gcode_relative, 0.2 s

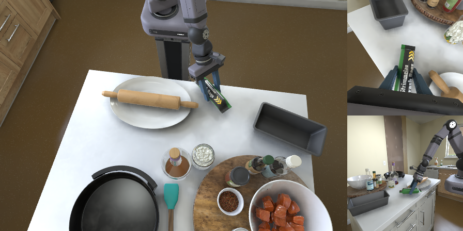R 393 260 35, 32 32 -89, 70 -72 0, 50. Camera 824 201 807, -37 -11 -92, -16 99 -5

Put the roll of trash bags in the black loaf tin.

G91 G1 X-0.2 Y1.9 Z16.2 A-0.4 B0.3 C0.2 S39.5
